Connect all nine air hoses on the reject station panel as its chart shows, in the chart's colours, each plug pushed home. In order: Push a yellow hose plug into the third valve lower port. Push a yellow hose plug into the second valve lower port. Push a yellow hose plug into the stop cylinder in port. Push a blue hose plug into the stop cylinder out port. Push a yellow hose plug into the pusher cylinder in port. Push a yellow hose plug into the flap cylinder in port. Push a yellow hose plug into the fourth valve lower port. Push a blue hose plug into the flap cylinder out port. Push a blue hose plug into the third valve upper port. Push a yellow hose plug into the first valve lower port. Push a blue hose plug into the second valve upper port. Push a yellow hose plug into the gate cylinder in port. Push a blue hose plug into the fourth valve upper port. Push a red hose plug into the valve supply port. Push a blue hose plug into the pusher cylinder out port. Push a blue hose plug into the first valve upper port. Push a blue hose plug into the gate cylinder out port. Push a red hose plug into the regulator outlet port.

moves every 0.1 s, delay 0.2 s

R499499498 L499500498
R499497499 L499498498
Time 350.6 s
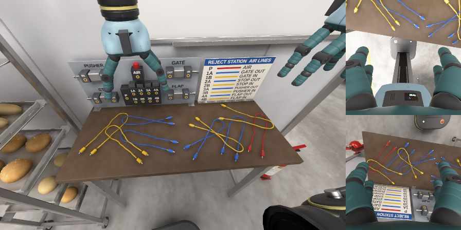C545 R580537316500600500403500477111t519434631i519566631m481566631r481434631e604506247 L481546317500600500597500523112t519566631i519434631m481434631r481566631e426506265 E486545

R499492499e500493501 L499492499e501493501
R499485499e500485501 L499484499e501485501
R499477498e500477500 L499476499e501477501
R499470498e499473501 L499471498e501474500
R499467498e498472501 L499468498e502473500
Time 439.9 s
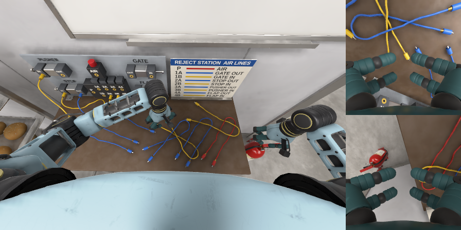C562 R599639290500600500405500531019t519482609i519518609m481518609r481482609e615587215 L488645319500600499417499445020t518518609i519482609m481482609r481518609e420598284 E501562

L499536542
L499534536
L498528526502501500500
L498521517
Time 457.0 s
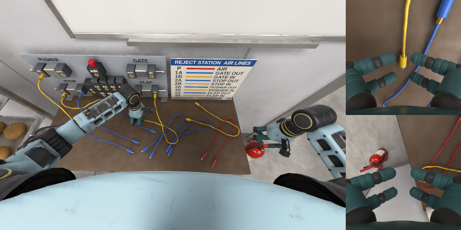C562 R599638290500600500405500531019t519482609i519518609m481518609r481482609e615587215 L459669330500600500479500402020t518518609i519482609m481482609r481518609e409600273 E501562

L502517498500501499500
hold
Lt500495500i500505500m500505500r500495500
Li500504501m500504501r500496501
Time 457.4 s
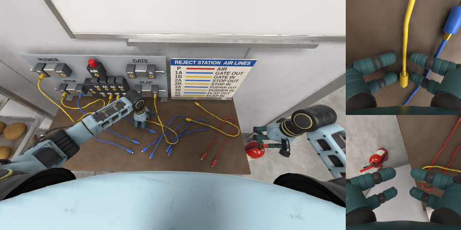C562 R599638290500600500405500531019t519482609i519518609m481518609r481482609e615587215 L461673330500600500478500402018t518517608i519482608m481482608r481518608e412602274 E501562

Li500504501m500504501r500496501
Lt500496501i500504501m500504501r500496501
Lt500496501i500504501m500499501r500501501
Lt500496501i500504501
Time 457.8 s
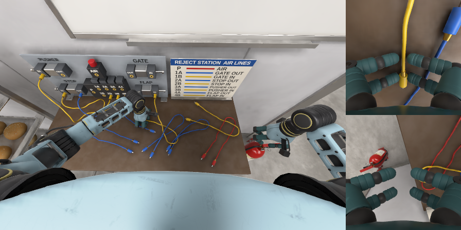C562 R599639290500600500405500531019t519482609i519518609m481518609r481482609e615587215 L461673330501600500478500402008t518512608i519487608m481486608r481513608e412602273 E501562

L498505498500500500500t500496501i500504501
Lt501496501i500504501
Lt501499500i500503499m500503499r500497499
Lt500494496i500510493m500511494r500489494
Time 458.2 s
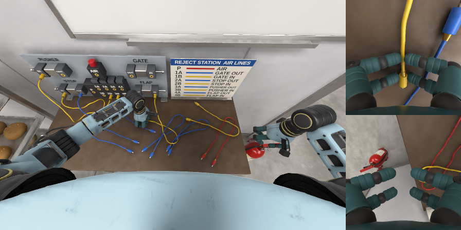C562 R599638290500600500405500531019t519482609i519518609m481518609r481482609e615587215 L461673330501600500478500403002t518508608i519490609m481486608r481514608e412602274 E501562

Lt500490491i500517486m500517487r500483487
Lt500489491i500518485m500518486r500483486
hold
Lm500516487
